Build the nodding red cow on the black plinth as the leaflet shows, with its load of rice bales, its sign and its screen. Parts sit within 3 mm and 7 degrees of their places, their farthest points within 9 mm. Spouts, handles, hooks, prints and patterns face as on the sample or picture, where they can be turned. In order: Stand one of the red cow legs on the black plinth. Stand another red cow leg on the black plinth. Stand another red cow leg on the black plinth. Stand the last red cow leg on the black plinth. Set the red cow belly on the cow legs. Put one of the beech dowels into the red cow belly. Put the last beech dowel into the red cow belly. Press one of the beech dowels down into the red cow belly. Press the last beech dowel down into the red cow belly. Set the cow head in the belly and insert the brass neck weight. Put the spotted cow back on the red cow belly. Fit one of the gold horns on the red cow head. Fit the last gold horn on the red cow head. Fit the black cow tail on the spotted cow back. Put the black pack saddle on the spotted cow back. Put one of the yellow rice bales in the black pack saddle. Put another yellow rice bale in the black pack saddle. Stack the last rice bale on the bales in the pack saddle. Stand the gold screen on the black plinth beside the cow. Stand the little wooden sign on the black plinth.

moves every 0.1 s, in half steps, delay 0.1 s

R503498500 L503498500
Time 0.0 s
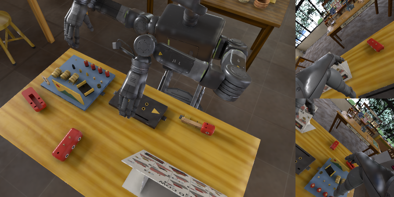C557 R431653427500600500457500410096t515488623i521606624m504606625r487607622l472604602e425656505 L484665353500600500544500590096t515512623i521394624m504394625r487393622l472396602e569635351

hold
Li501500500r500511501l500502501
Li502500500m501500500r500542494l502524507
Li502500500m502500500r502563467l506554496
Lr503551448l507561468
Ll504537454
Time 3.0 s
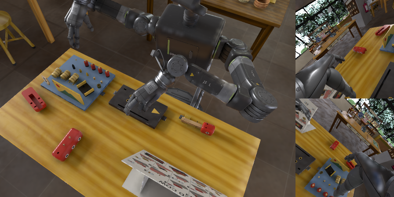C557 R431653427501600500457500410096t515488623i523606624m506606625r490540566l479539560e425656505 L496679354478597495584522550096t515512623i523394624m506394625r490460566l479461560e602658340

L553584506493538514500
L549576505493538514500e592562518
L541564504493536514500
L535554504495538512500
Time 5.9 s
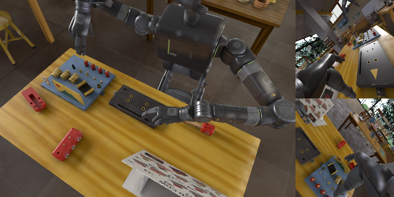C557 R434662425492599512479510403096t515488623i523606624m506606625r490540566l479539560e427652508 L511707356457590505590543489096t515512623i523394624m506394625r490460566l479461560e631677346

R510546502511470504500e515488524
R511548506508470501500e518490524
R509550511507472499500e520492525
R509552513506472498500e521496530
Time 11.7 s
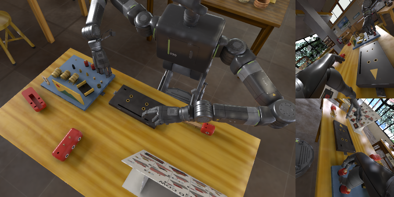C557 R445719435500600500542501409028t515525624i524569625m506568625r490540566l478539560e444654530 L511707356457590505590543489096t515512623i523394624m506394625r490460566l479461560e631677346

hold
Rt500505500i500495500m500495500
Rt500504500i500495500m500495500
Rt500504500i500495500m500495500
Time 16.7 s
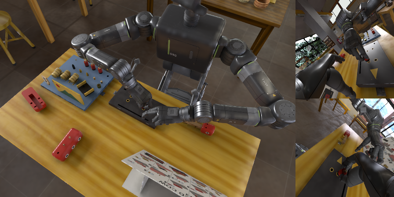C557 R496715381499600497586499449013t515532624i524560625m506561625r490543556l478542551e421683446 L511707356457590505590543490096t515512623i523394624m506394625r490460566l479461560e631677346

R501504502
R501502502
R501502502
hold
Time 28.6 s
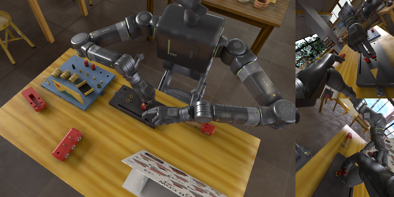C557 R500714388500600499586500448013t515531624i524559625m505560625r490542556l478542551e421682447 L511707356457590505590543490096t515512623i523394624m506394625r490460566l479461560e631677346

R501508502
hold
R501504502
Rt500515495m501493497r500501500
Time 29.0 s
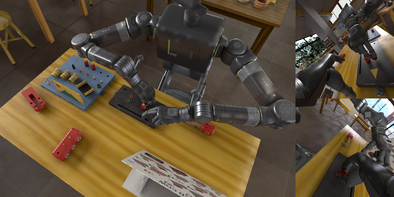C557 R501716388500600500586500449013t515531624i524559625m505560625r490542556l478542551e421683447 L511707356457590505590543490096t515512623i523394624m506394625r490460566l479461560e631677346

R501502502
R501502502
hold
hold
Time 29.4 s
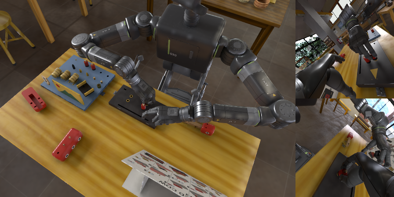C557 R501716388500600500586500449014t514531624i524559625m507561625r490543556l478542550e421683447 L511707356457590505590543490096t515512623i523394624m506394625r490460566l479461560e631677346

hold
Rt502522492i498489496m499490495
R500502500t503524491i498488496m499488495
R498506501t503524491
R500512503500500497500t503524491
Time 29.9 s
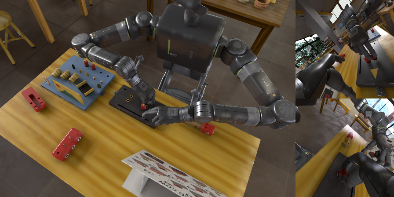C557 R501716387500600500586500449013t515532624i524559625m506561625r490543556l478542550e421683447 L511707356457590505590543490096t515512623i523394624m506394625r490460566l479461560e631677346

R498516504
R497518503i497488495
R497520503
R497518503
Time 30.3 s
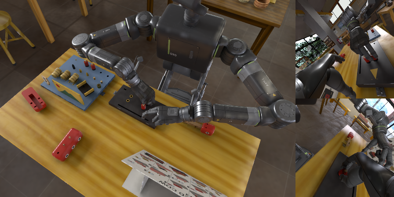C557 R501718388502600500586498449013t515532624i524559625m506561625r490543556l478542550e421685449 L511707356457590505590543490096t515512623i523394624m506394625r490460566l479461560e631677346

R498518504502500499500
hold
hold
hold
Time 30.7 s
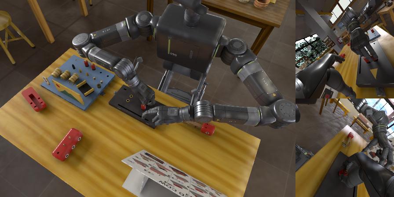C557 R501719388503600499586497449012t514532624i524559625m506561625r490543556l478542550e421685449 L511707356457590505590543490096t515512623i523394624m506394625r490460566l479461560e631677346

R500506503500500500500t502512496i499494498m500494497
R501498502t500501500i500500501m500499500
R501498502t500499500i500501500m500501500
Rt500499500i500502500m500501500
Rt500499500m500502500
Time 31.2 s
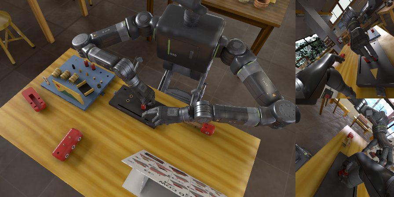C557 R501719388503600499586497450016t514530624i524560625m506562625r490543556l478542550e421685449 L511707356457590505590543490096t515512623i523394624m506394625r490460566l479461560e631677346

R500498503t500498500i500503500m500503500
Rt500492500i500510500m500510500r500499502l500499503
R501494502t501489500i500513500m500512500r500498506
R501472502m500509500r500499505l501498506e498482494
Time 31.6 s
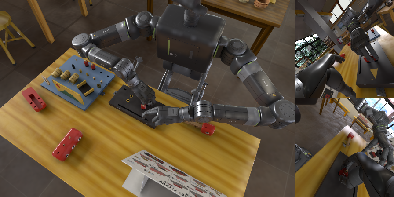C557 R501719388503600499586497449028t514525624i524567625m506569625r490542557l478541552e421685449 L511707356457590505590543490096t515512623i523394624m506394625r490460566l479461560e631677346

R497450503498504501500t501496500l500499503e495470497
R482438516498514501500i500502500r500500502e489462520
R464440532500524500500r500500502l500500502
R440454550500524500500
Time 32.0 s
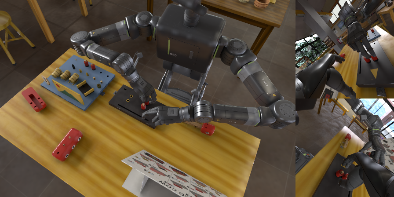C557 R497708390502600498581497442041t515519624i524575625m506575625r490541563l478540556e418678453 L511707356457590505590543490096t515512623i523394624m506394625r490460566l479461560e631677346

R422474563501520502500r500500502
R413488571503516500500r500500502l500500502
R413492571503514500500
R413496568501512502500r500499501
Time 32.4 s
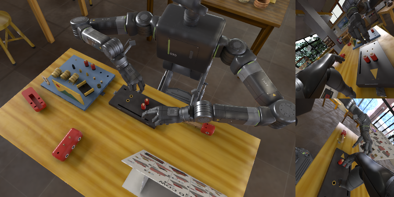C557 R482704402502600499574498433041t515519624i524575625m506575625r490541565l478540558e417672482 L511707356457590505590543489096t515512623i523394624m506394625r490460566l479461560e631677346

R413498568501512502500r500499501l501499501
R414498569501514502500
R414498569501514502500
R413498568501516502500e563464602
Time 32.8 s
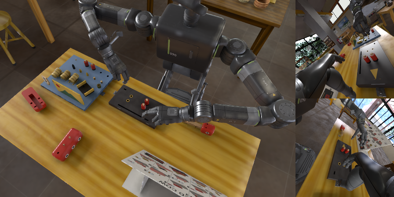C557 R464704416501600499567498426041t515519624i524575625m506575625r490540566l479539560e427662510 L511707356457590505590543490096t515512623i523394624m506394625r490460566l479461560e631677346

R415498566501514502500
R413500568501512502500
R413500568503512500500
R413502568503512500500
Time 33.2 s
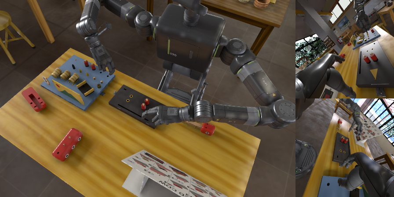C557 R445704431501600499560499420041t515519624i524575625m506575625r490540566l479539560e439657526 L511707356457590505590543489096t515512623i523394624m506394625r490460566l479461560e631677346

R415504566501514502500
R418510564501518502500
R428518557501522502500
R453530538501520502500
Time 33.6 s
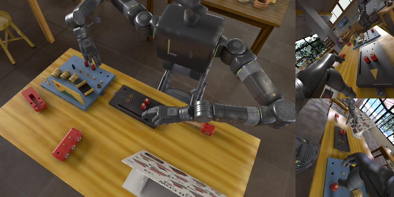C557 R428706444501600499550499413041t515519624i524575625m506575625r490540566l479539560e447655533 L511707356457590505590543489096t515512623i523394624m506394625r490460566l479461560e631677346

R483536514501514502500
R498526501
R503508497501502502500
hold
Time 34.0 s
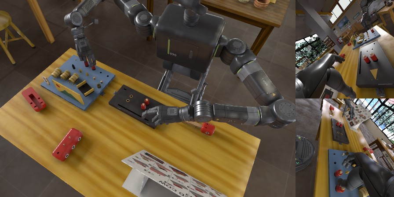C557 R423712448501600500542500409041t515519624i524575625m506575625r490540566l479539560e449654534 L511707356457590505590543489096t515512623i523394624m506394625r490460566l479461560e631677346

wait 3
R502498499
R503498497
hold
R503498497
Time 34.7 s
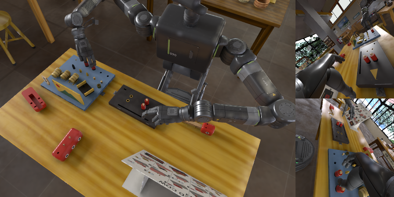C557 R424712447500600500542500409041t515519624i524575625m506575625r490540566l479539560e449654534 L511707356457590505590543489096t515512623i523394624m506394625r490460566l479461560e631677346

hold
R502498499
hold
R502504499t500504500i500495500m500495500
R502512499
R504522499501500502500t500504500i500495500m500495500
R502528499t500504500i500497500m500497500
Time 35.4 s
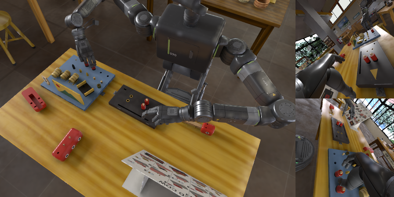C557 R424714447500600500542500409034t515522624i524571625m506571625r490540566l479539560e448654533 L511707356457590505590543489096t515512623i523394624m506394625r490460566l479461560e631677346

R502526499t500502500i500499500
R502520499t500510498i499495499m500495498r500500498l500501498
R503512500t499500500i500499500m500499500r499500500l500501500
Rt500507499i499496499m500496499r500500499l500500499
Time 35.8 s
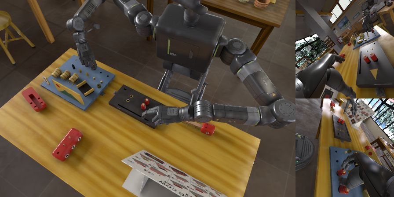C557 R424719447500600501542501409023t515528623i524567625m506567624r490540565l479539559e447654533 L511707356457590505590543489096t515512623i523394624m506394625r490460566l479461560e631677346

R502500499t500497501i500502501m500502501r500500501l500500501
hold
Rt500496501
Rt500501500i500497500m500498500
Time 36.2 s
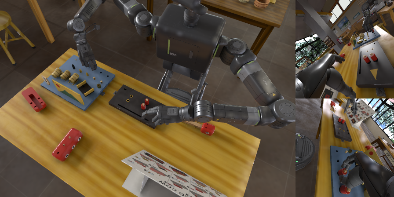C557 R424720447500600501542501409027t515526624i523568626m506568625r490540566l479539560e447654533 L511707356457590505590543489096t515512623i523394624m506394625r490460566l479461560e631677346

Rt500505500i500494500m500495500
hold
Rt500504500i500494500m500495500
Rt500504500i500494500m500495500
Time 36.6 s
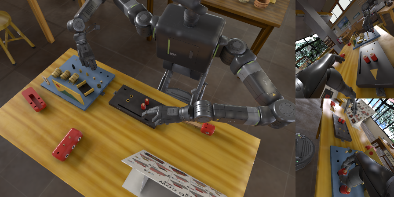C557 R424720447500600501542501409017t515530624i524562626m506562625r490540566l479539560e447654533 L511707356457590505590543489096t515512623i523394624m506394625r490460566l479461560e631677346

Rt500499500i500499499m500495500
Rt500504499i500497499m500499499
Rt501511497i499495498m500497498r500500498l500500498
Rt501516495i499493498m499496497r500500497
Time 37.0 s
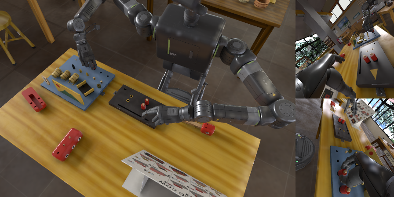C557 R424720447500600501542501409015t515531624i524561626m507561625r490540565l478539559e447654533 L511707356457590505590543489096t515512623i523394624m506394625r490460566l479461560e631677346

Rl501500497
Ri499492498m499494498r500500497
Rt502513496i498491497m500494498r500500497l501501498
Rl501500498
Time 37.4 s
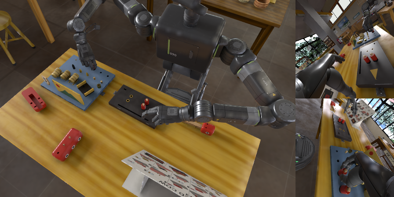C557 R424720447500600501542501409014t515532624i524561626m506561625r490540562l479540556e447654533 L511707356457590505590543489096t515512623i523394624m506394625r490460566l479461560e631677346

Rt502513496r500500497l500500498
Rt502514496l500500498
Rm500494497r500501497l500500498
R502484499i498490497l500501498e503508503
R502460499500498500500
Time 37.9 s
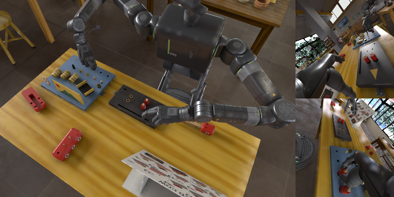C557 R424719447500600501542501409014t515532624i524561626m506561625r490540558l479540553e447655533 L511707356457590505590543489096t515512623i523394624m506394625r490460566l479461560e631677346

R512452489500490500500
R530460471500476500500t503515496m500494498r499501499l500501499
R550476448498470501500
R567486431498474501500
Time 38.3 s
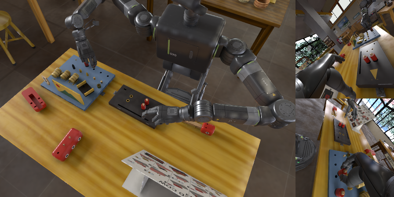C557 R428711443500600500552500415014t515532624i524561626m506560625r490541557l478541552e444656530 L511707356457590505590543489096t515512623i523394624m506394625r490460566l479461560e631677346

R576490423499478498500t502515495r500502499
R579492420499482498500
R581496419499484498500
R581496419498486501500
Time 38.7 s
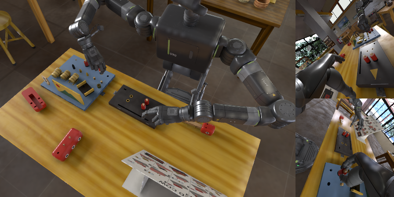C557 R443710427500600499564500423014t515532624i524561626m506560625r490543556l478542551e433660518 L511707356457590505590543490096t515512623i523394624m506394625r490460566l479461560e631677346

R581496419498486501500
R578496419497488500500
R578498419499486498500
R579498420499484498500e459540374
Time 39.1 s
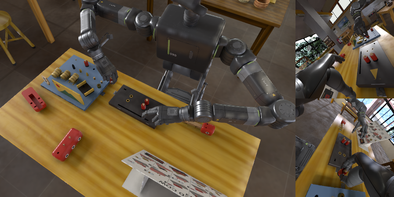C557 R459710410500600499571499430014t515532624i524561626m506560625r490543556l478542551e421668497 L511707356457590505590543490096t515512623i523394624m506394625r490460566l479461560e631677346

R576500423497478500500e470534372
R571502430497474500500
R555512447498474501500
R530522474498480501500
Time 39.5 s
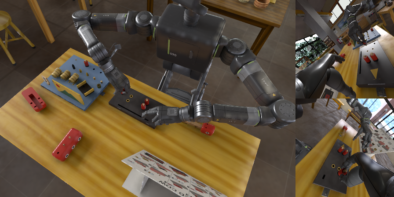C557 R474710395500600498582499443014t515532624i524561626m506560625r490543556l478542551e416675472 L511707356457590505590543490096t515512623i523394624m506394625r490460566l479461560e631677346

R510522494497488500500
hold
R500502503
hold
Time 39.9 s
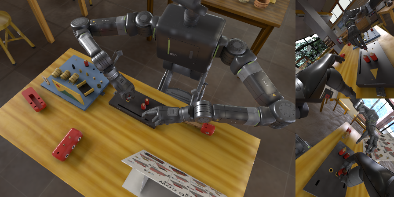C557 R476714393500600497586499449014t515532624i524561626m506560625r490543556l478542551e417676470 L511707356457590505590543489096t515512623i523394624m506394625r490460566l479461560e631677346

hold
hold
hold
R501498504
hold
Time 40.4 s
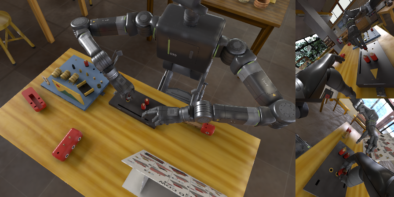C557 R476714393500600497586498449014t515532624i524561626m506560625r490543556l478542551e417676471 L511707356457590505590543490096t515512623i523394624m506394625r490460566l479461560e631677346

hold
hold
R500500500503500500500
R502504499506500498500
R502506499
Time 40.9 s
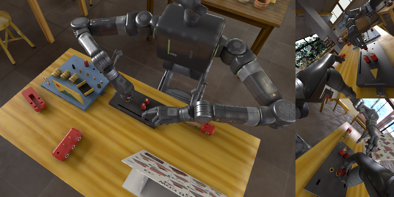C557 R476715393501600499586499449014t515532624i524561626m506560625r490543556l478542551e417677470 L511707356457590505590543490096t515512623i523394624m506394625r490460566l479461560e631677346

hold
R501502502
R501502502
R501504502
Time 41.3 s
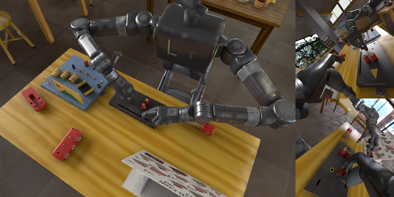C557 R476716393501600500586499449014t515532624i524561626m506560625r490543556l478542551e417677470 L511707356457590505590543490096t515512623i523394624m506394625r490460566l479461560e631677346

hold
R501502502
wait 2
Rt503522493i498486495m500492497
R501502502t503524491i497485494m500491496
R501508502m500490496
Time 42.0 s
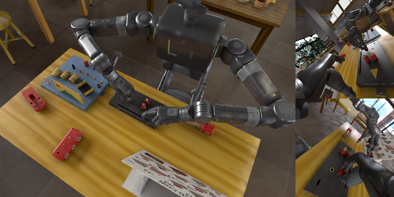C557 R476716393501600500586499449013t515532624i524560626m506560625r490543556l478542551e417677470 L511707356457590505590543490096t515512623i523394624m506394625r490460566l479461560e631677346

R500512503i497485494
R500518503502500499500
R498524504
R497524503
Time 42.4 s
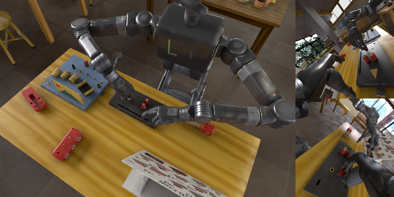C557 R476718393502600500586498449013t514532624i524560625m507560625r490543556l478542551e417678470 L511707356457590505590543490096t515512623i523394624m506394625r490460566l479461560e631677346

R497520503499500498500
hold
hold
hold
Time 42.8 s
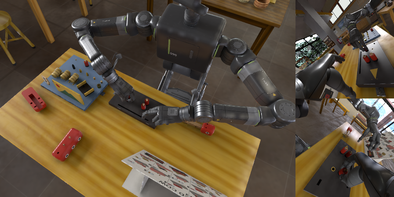C557 R476719393503600499586496449013t514533624i524560625m507560625r490543556l478542551e417678471 L511707356457590505590543490096t515512623i523394624m506394625r490460566l479461560e631677346

R500504503t503518494i498488496m499492497
R500498503t501506498i499496499m500497499
R501496502t500499500i500501500m500501500
Rt500499500
Rt500498500i500502500m500502500
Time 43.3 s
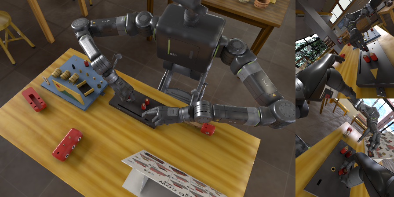C557 R476719393503600499586497449017t514530624i525562626m506562625r490543556l478542551e417678471 L511707356457590505590543490096t515512623i523394624m506394625r490460566l479461560e631677346

Rt500498500i500502500m500502500
Rt500495500i499506500m500506500r500499501l500499501
R501496502t500494500i499507499m500508499r500500503l500498504
R501484502t501496500m500506500r500499504l500499503
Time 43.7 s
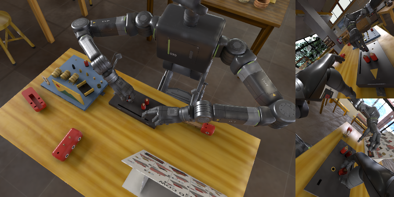C557 R476719393503600499586497449026t514526624i524568626m506568625r490543557l478541553e417678471 L511707356457590505590543489096t515512623i523394624m506394625r490460566l479461560e631677346

R501468502i500502500m500502500r500497505l501498503
R501450502r500498506l501499504
R501440502r500500504l501499504
R503442500r500501503l500501503
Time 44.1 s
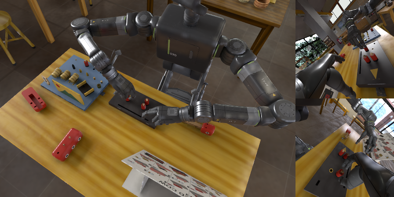C557 R476710393503600499586497449030t515524624i524570626m506570625r490541564l479539558e416676470 L511707356457590505590543490096t515512623i523394624m506394625r490460566l479461560e631677346

R503454500r500500502l500500502
R501472502e497486497
hold
hold
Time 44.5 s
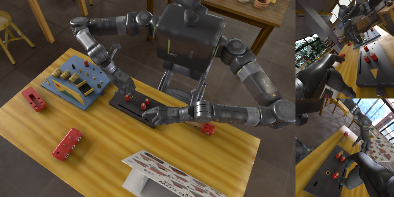C557 R476704393503600499586497449030t515524624i524570626m506570625r490541566l478539560e416673469 L511707356457590505590543490096t515512623i523394624m506394625r490460566l479461560e631677346

hold
hold
B497497501
B489487503
B479475507
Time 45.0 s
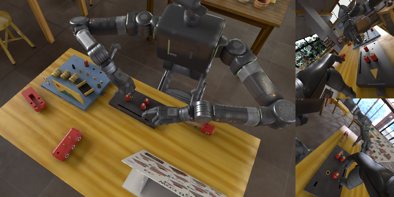C557 R476704393503600500586497449030t515524624i524570626m506570625r490541566l478539560e415673471 L511708356457590505590543490096t515512623i523394624m506394625r490460566l479461560e630677349

R496496511497500500500 B473467509
B472466509
L498500501500500500500 B476471507
B485482505
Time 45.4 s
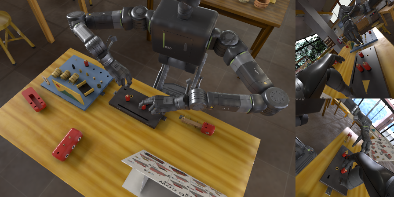C557 R468703411503600498587496451030t515524624i524570626m506570625r490541566l478539560e407673484 L505707375457590503590543492096t515512623i523394624m506394625r490460566l479461560e625677368

L505502491
hold
hold
hold
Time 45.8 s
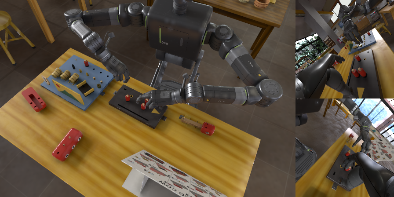C557 R469704410503600499588497452030t515524624i524570626m506570625r490541566l478539560e406673484 L505708375457590504590543493096t515512623i523394624m506394625r490460566l479461560e625677370

hold
hold
hold
hold
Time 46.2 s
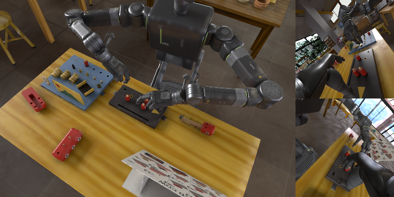C557 R468704411503600499587497452030t515524624i524570626m506570625r490541566l478539560e406673485 L504707376457590503590543492096t515512623i523394624m506394625r490460566l479461560e625677369

R500486503500508500500t500497501i500503500m500503501 L505482496
R490474510500516500500t500494501i500506500m500506501 L507468489500502500500
R466476531501526502500t500495500i500505500m500505500 L514470463
R438490551501530502500 L522486438500504500500
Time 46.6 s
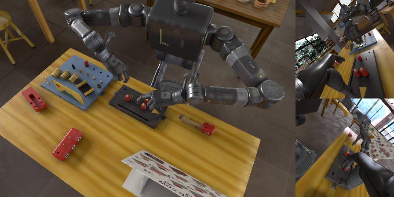C557 R467701412503600499584497445038t515521625i524574626m506574626r490541566l478539560e406671491 L505703373457590504590543492096t515512623i523394624m506394625r490460566l479461560e625676370

R419502566501528502500 L528498423
R413508571501524502500 L526508427
R410512571501520502500 L519520448500502500500
R410512571501516502500 L511526473
